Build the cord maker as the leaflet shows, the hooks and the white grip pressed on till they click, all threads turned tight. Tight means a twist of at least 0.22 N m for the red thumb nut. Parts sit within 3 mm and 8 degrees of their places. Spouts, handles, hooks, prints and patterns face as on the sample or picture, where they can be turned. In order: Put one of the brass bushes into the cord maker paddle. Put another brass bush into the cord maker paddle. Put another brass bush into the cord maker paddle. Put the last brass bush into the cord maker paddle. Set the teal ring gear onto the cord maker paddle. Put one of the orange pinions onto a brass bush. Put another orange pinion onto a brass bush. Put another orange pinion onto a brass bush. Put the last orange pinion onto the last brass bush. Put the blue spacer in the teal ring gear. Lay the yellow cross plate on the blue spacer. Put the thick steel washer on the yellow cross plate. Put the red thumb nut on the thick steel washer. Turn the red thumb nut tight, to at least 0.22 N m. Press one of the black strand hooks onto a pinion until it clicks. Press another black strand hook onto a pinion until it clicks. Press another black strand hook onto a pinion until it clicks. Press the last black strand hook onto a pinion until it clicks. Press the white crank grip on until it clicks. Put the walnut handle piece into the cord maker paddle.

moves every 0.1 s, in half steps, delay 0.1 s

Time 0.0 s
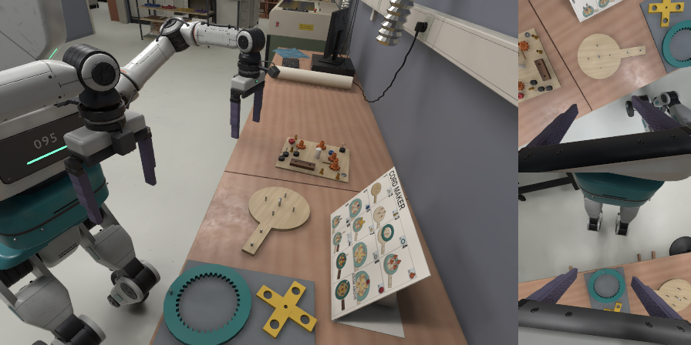C536 R440606362500600500547500588128e390549306 L500612461500600500453500412128e439553505

hold
B500500502
B500500507
B500500514
B500500522
L499500502 B500500529
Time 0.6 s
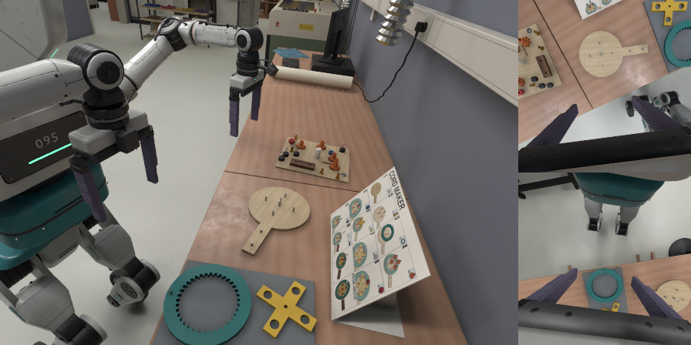C536 R441606364500600500545500589128e392549307 L498612466500600500455500410128e437553507

B500500536
R499500502 B500500542
L499500502 B500500548
B500500554
B500500560
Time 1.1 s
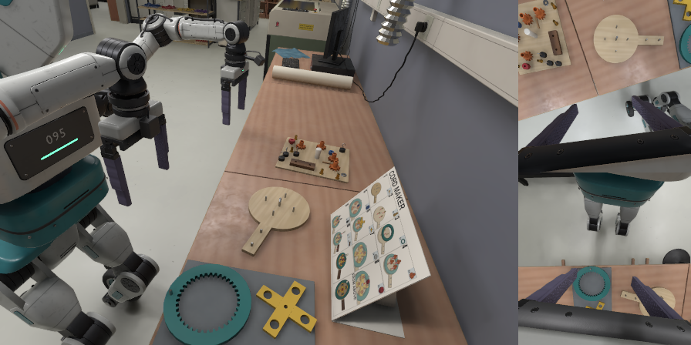C536 R446606378500600500530500595128e406549313 L487612487500600500470500405128e422554517

B500500565
R502500501 B500500569
B500500573
R499500502 B500500576
L498500501 B500500579
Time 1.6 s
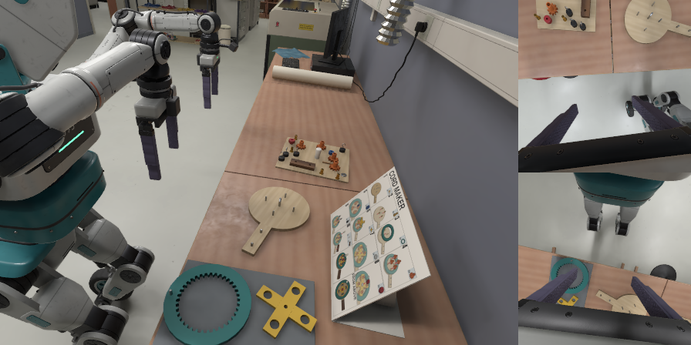C536 R451606402500600500505500600128e428549328 L462612517500600500495500400128e392554530

B500500581
B500500583
B500500583
B500500584
B500500583
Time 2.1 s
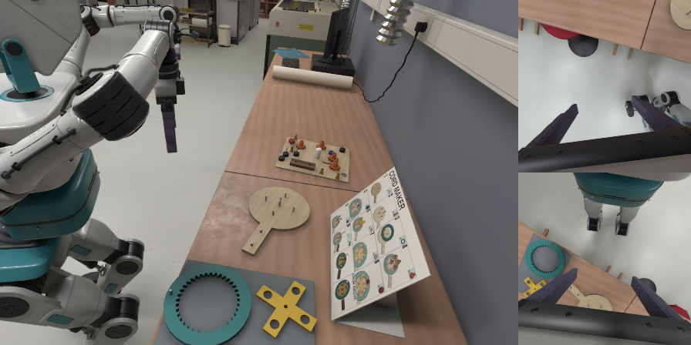C536 R448606428500600500477500597128e448549354 L426612542500600500523500403128e352554535

B500500582
B500500581
B500500579
B500500576
B500500572
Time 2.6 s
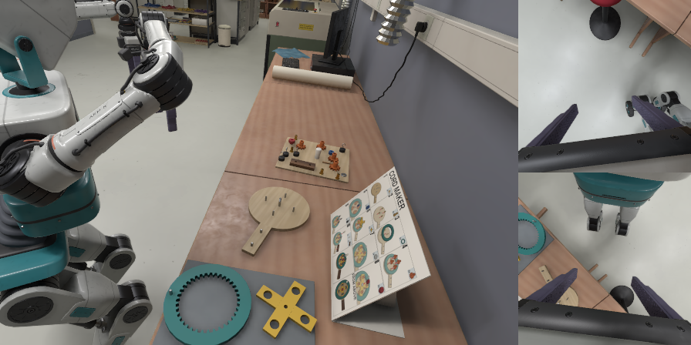C536 R435606457500600500446500584128e460549384 L377612557500600500554500416128e313554527

B500500568
L502500501 B500500563
B500500558
B500500553
R502500499 B500500547
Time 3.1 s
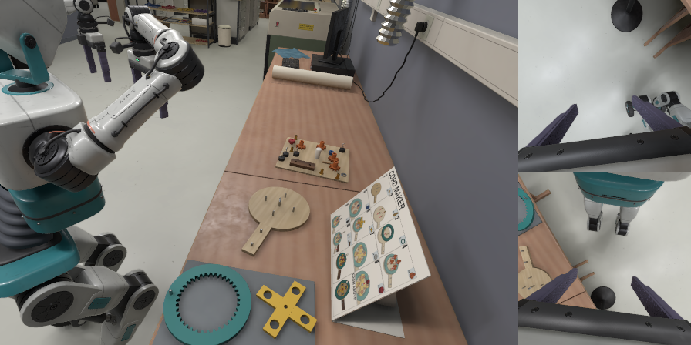C536 R421606474500600500427500569128e462549410 L340612558500600500573500432128e284554512

B500500541
B500500534
L502500501 B500500527
B500500520
B500500514
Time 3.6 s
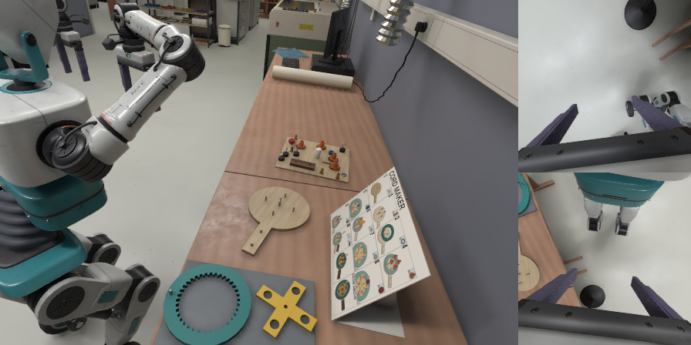C536 R411605482500600500419500558128e460549425 L320612554500600500581500442128e270554500

L502500501
B505500501
B515500500
B527500500
R503502503 L501502502 B538500500
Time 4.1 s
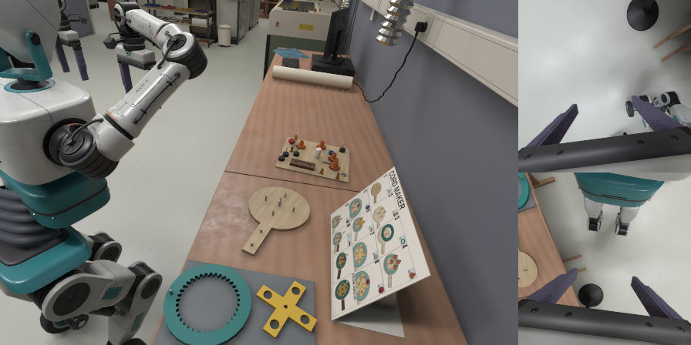C536 R412605486500600501418500557128e461549430 L320612556500600500582500443128e269554500

B548500500
B556500501
B562500501
B564500501
B565500500
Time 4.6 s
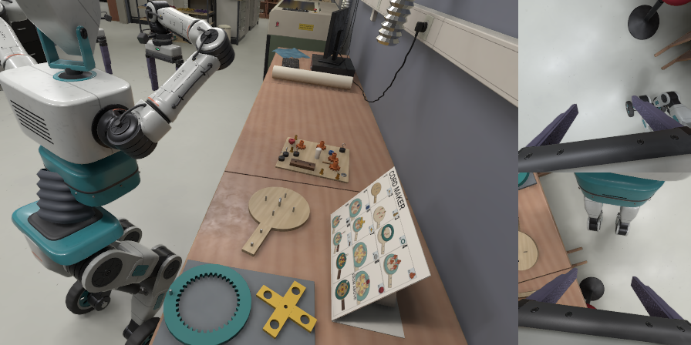C536 R427605507500600500418500557128e477549452 L334612577500600500583500444128e284554522

B563500500
B559500501
B552500501
B543500500
B533500500
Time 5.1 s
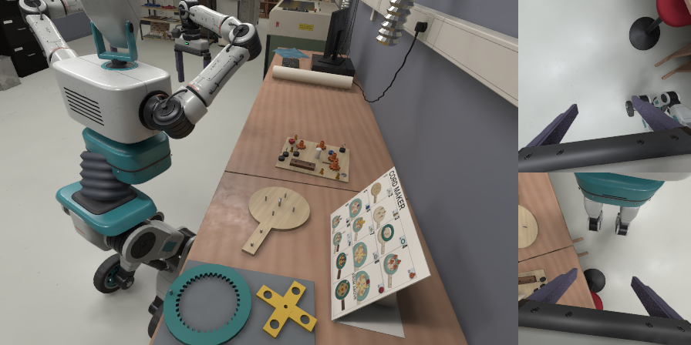C536 R447606537500600500417500556128e495549479 L354612607500600500583500444128e303553549

B522500500
B510500500
B502500497
B500500491
B501500484
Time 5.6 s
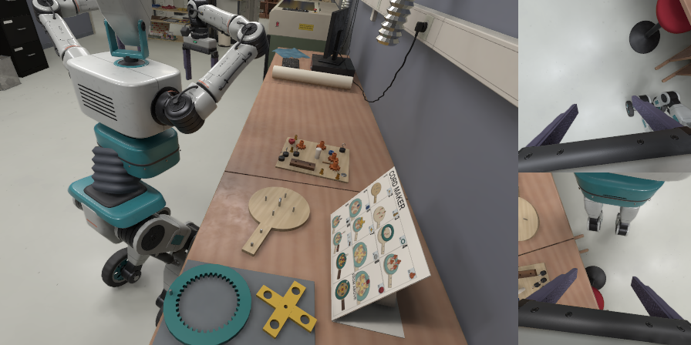C536 R451605543500600500418500557128e501549488 L359612613500600500582500443128e309553558

B503500476
L502500501 B504500468
B505500461
L502500501 B505500455
R501500498 L502500501 B506500448
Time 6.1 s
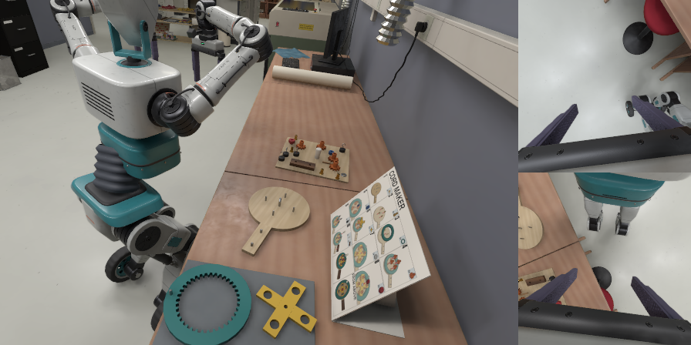C536 R459605538500600500424500565128e504549478 L375612618500600500576500435128e319553568

R501500498 B507500442
B507499437
B507499433
L501500498 B508499428
B508500424
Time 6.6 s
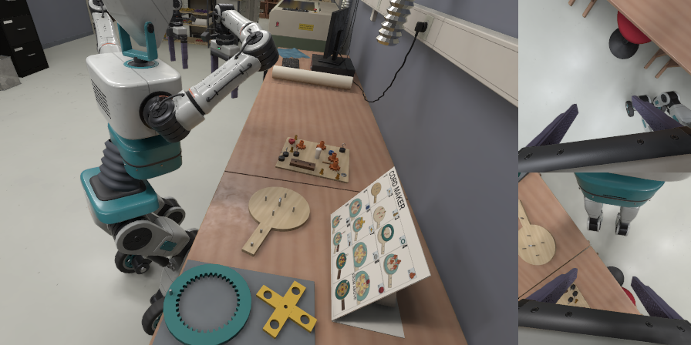C536 R478605524500600500442500582128e506549457 L416612622500600500558500418128e347553585

L502500501 B508500422
R501500498 B509500420
B509499418
B509499416
L501500498 B509499416
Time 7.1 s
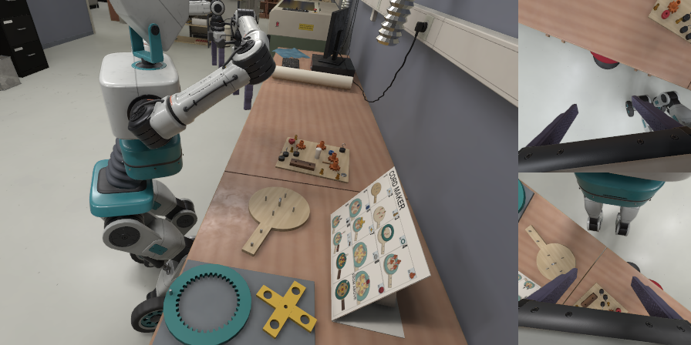C536 R495606500500600500469500595128e502549429 L466612613500600500531500405128e388553599

B509499417
B509499418
R500500500 B509500420
B509500423
B508499426
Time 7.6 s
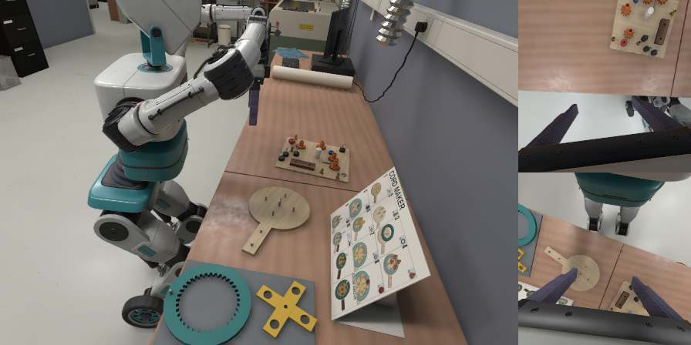C536 R505606473500600500500500600128e489549402 L511612588500600500500500400128e433553599

B508499430
B507500434
L499500502 B506500439
R499500502 B506500445
B506500451
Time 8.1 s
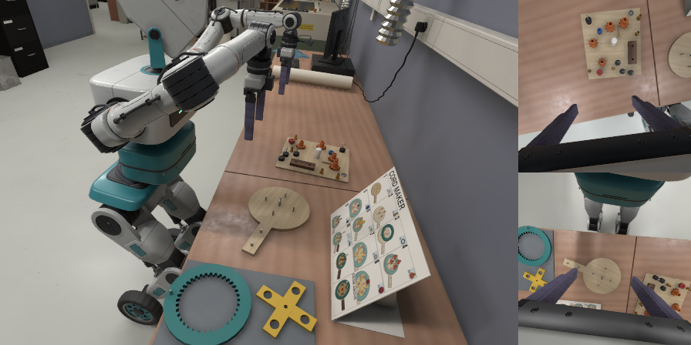C536 R506606451500600500523500597128e472549384 L538612562500600500477500403128e469553589

B505500457
L499500502 B504499464
B503499472
L499500502 B502500479
R501500502 B501500486
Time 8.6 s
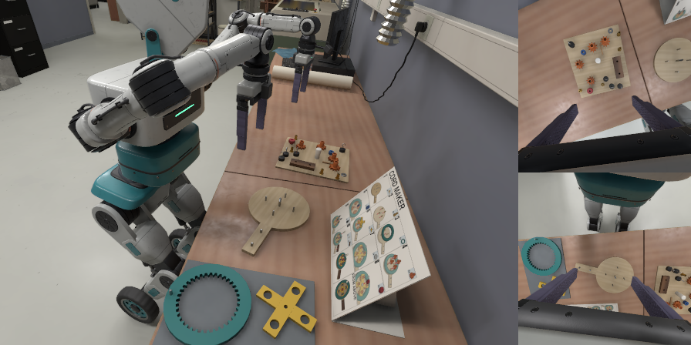C536 R504606435500600500538500592128e461549376 L554612540500600500462500408128e488553578

L499502504
L498500501
hold
hold
hold
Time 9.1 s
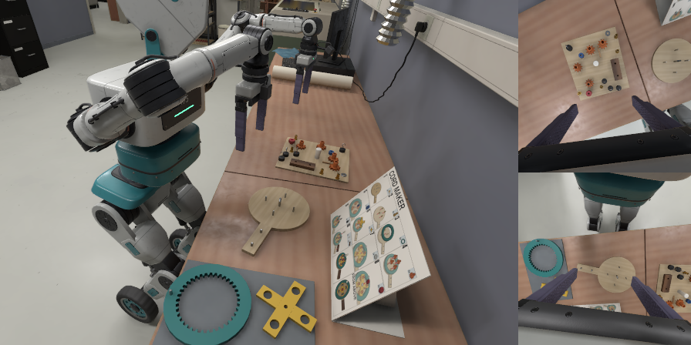C536 R503606434500600500540500592128e459549375 L555612539500600500460500408128e491554577

B501500497
B503500487
B506500475
B507500471
L501500498 B505500481
hold
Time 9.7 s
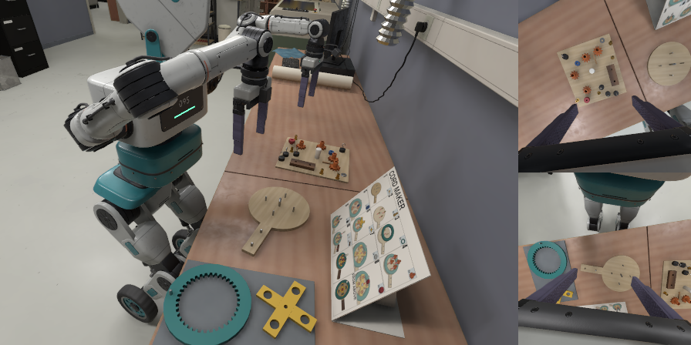C536 R503606428500600500545500589128e455549372 L560612529500600500455500411128e499554572

hold
L499500502
hold
hold
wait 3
L503502503501502498500
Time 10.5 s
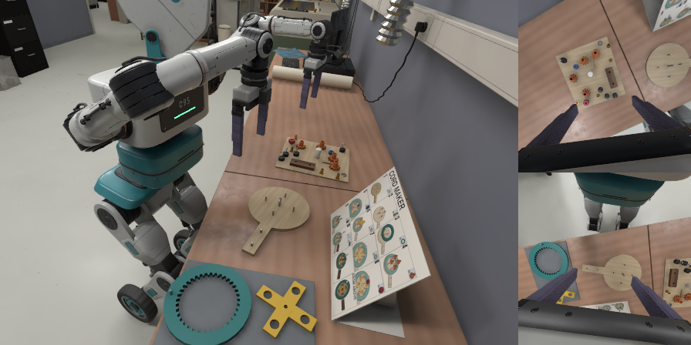C536 R503606427500600500546500589128e454549371 L561612528500600500454500411128e500554571

L505504505499504498500
L506508508499506496500e492502508
L508510510500508494500e490500508
L509510513498512493500e489504512
L513514514498514493500e488508513
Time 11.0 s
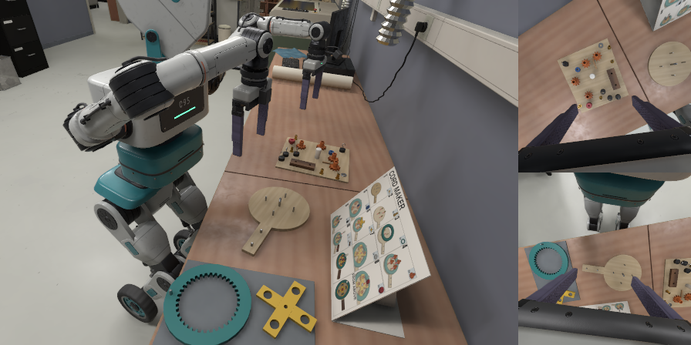C536 R503606427500600500546500589128e454549371 L563613530504600499449501414128e499554572

L514516516498516491500e486510515
L514518516499518489500e483512518
L517520515497520487500e482512520
L519524515498522485500e482514520
L519528513498526485500e482518520
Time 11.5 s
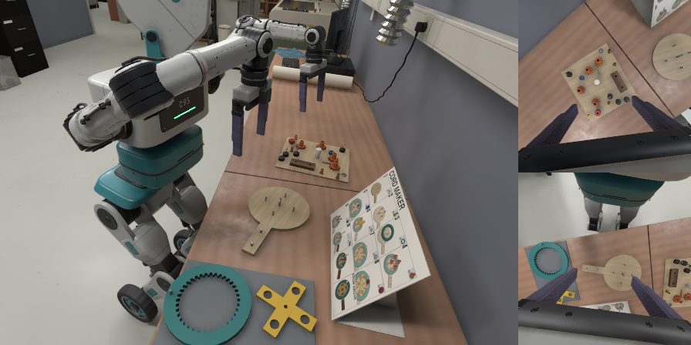C536 R503605427500600500546500589128e454549371 L567618533512599496437504422128e495557577

L518530511498530485500e482520520
L517532506498532483500e482524522
L518532503499534481500e484528523
L520534495501538480500e486530521
L518538486501542480500e487532519
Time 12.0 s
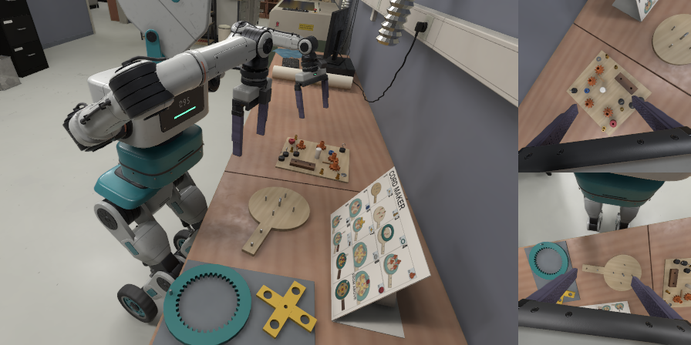C536 R503605427500600500546500589128e454549371 L572626536525596488419514443128e490563583

L519538476500542477500e489536518
L522536462497540472500e490534516
L527530443490530468500e493528513
L528520431479516468500e494522509
L527506427470504472500
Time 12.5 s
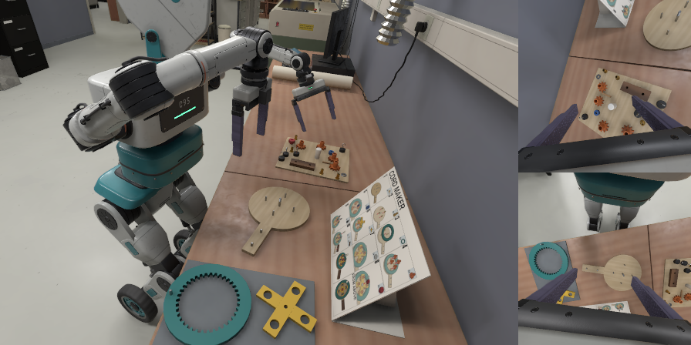C536 R503605427500600500546500589128e454550371 L578636527541587474410535474128e488572587

L524494424465496476500
L516482422460494479500
L507474419456496478500
L500458421455502476500
L495438422459512469500
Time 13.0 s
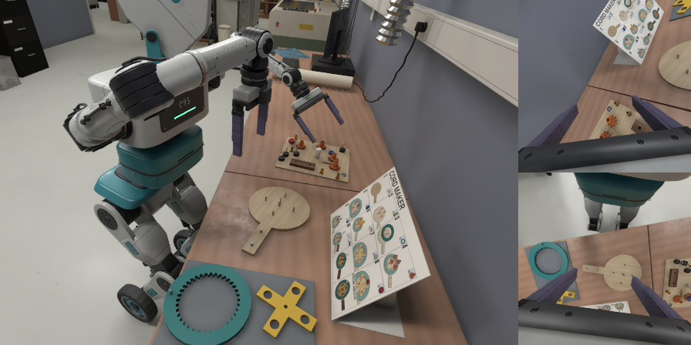C536 R503606427500600500546500589128e454550371 L583633504561559447421544458128e487575588

L498408429472526449500
L498384437493536424500e494510507
L492374452512540406500e494518507
L480380460524538399500
L461390461532540393500
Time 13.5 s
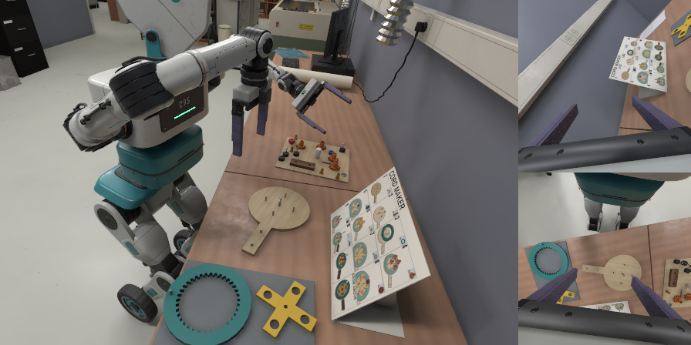C536 R503606427500600500546500589128e454549371 L581606488563514424449581473128e486577589

L447408464534538393500e499512502
L434432466535536398500e497518505
L423454470534534401500e497514503
L416476472533536403500e502512501
L415500478535538406500e501516502
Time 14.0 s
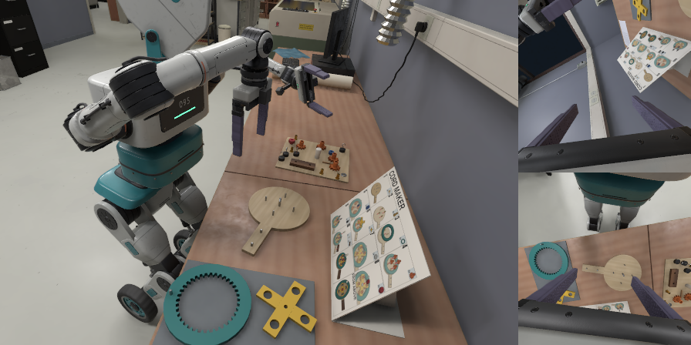C536 R503606427500600500546500589128e454549371 L564586479534493406539592507128e485581590

L417522487536538410500e501516502
L420540496537538413500e502510501
L425560503538540417500e504510499
L433576511539542423500e506514500
L442584524539544430500e506518502
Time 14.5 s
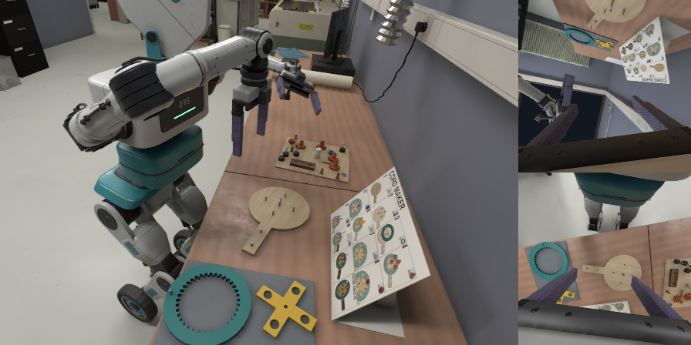C536 R503606427500600500546500589128e454550371 L542596477499514401596529503128e485584591

L452590535539544436500e509512498
L462594544540542440500e507508498
L474594553541542445500e509512498
L486588562542542451500e511510497
L498582570541538455500e509508498
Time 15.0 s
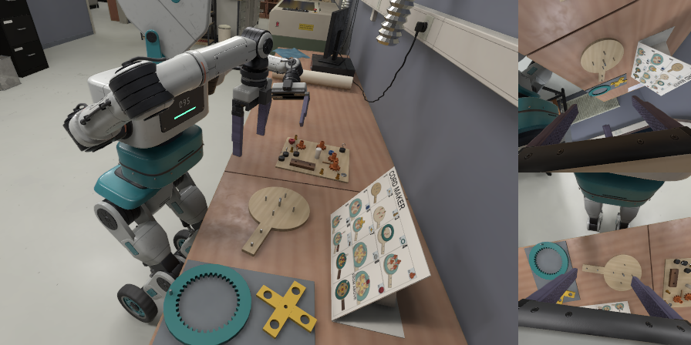C536 R503606427500600500546500589128e454550371 L532618487482551416593481468128e486587590

L507576574540536459500e509510498
L513564578540534465500e511512497
L519554579539530469500
L522544580538528473500
L525536579537526477500
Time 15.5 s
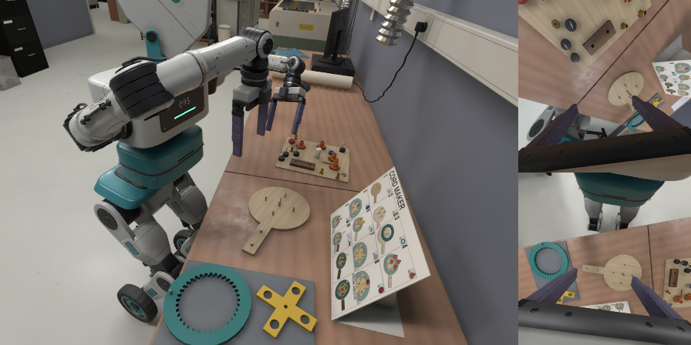C536 R503606427500600500546500589128e454550371 L534637507484583447566469431128e488590590

L526528573534522480500e511508499
L525520569532518481500e509510498
L525512564529516485500
L520508559528514489500
L517504552525512490500
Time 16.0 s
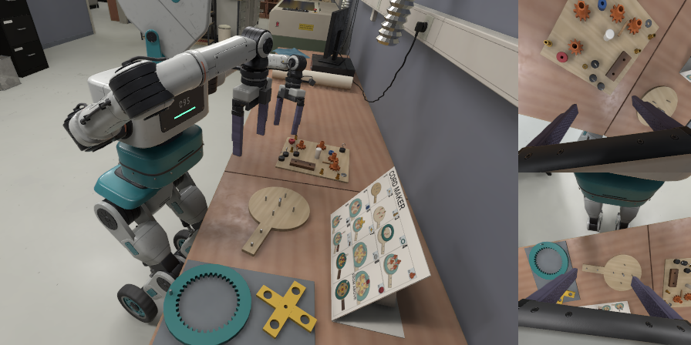C536 R503605427500600500546500589128e454549371 L542644528493598480544485411128e489591589

L517502544521510491500
L515500537517508492500
L511498530514506495500
L508498523511504497500
L506498516507504498500
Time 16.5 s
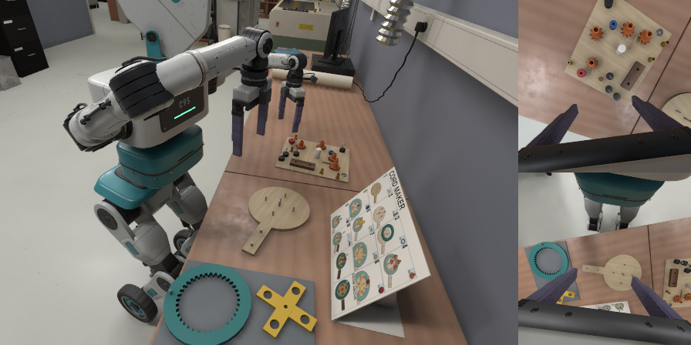C536 R503606427500600500546500589128e454549371 L545644539499600497536498407128e490590589

L502498509504502499500
L501500504
hold
hold
R499502498500500500460 L501500498500500500460
R496508484500498500460 L509504490500500500460
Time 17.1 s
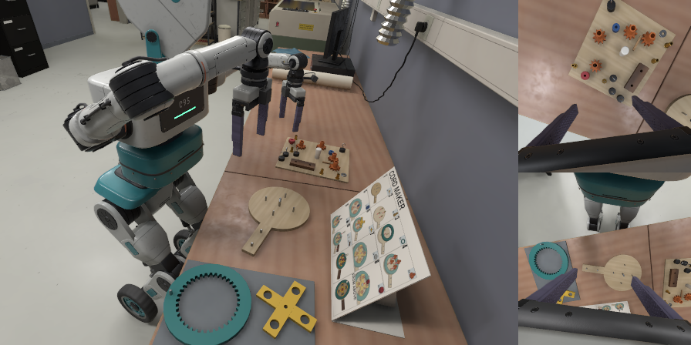C536 R503606427500600500546500589128e454550371 L546644541500600500535500406128e490590589

R492516467500498500460 L520510478499498498460
R487530441500496500500 L537518460
R479542420500492500460 L554524444500498500460
R477548407500492500468 L563528434500498500460
R475548405499492502500e446534436 L565530432500496500460e572506446
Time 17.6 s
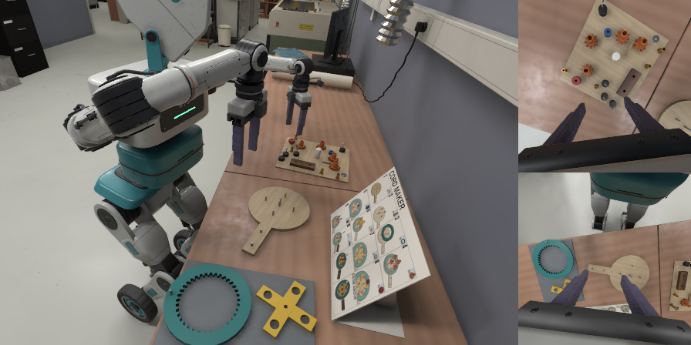C536 R500612415501600500543500590069e449555361 L554647533500600500536500407088e500592584

R475548407499492502500e443534442 L565530432501496498460
R475548405499492502500e442542444 L568528431501496498478
R476550403500492500500e441542449 L566532430
R477552407498492499500e441540458 L565534432499496498500
R479562416498492499500e447542465 L562536438
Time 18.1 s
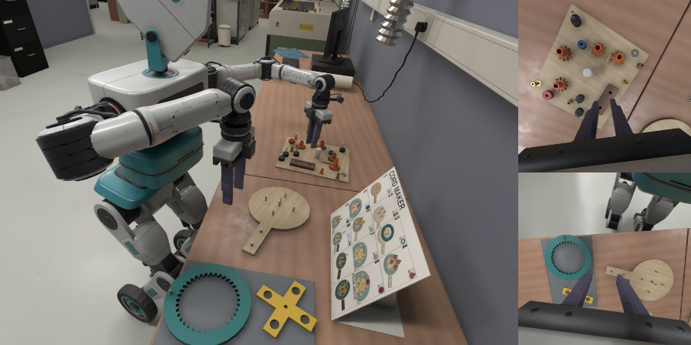C536 R493625389500600501536499593056e433565344 L572656514499600500539501408027e519594567

R482576427499492502500e456544472 L554542444499496498500
R486592449 L537550460
R492602469 L520554480501500498500
R497606487 L508542494
R499604498 L502528499
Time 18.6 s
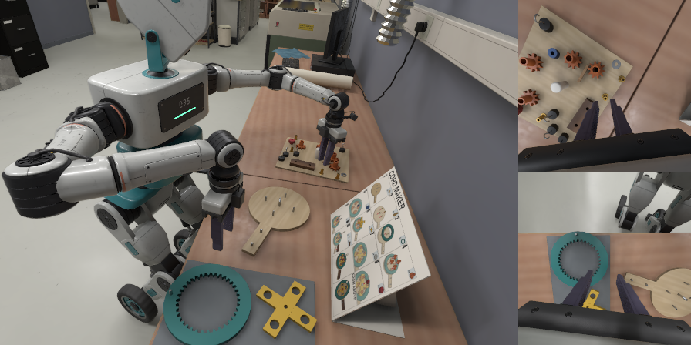C536 R489648373499600501531500595056e423578337 L583668501500600500541500409027e528598552

R499592502 L502516501
R502574501e510522501
R502550501 L500502500
R500530500
R498516499
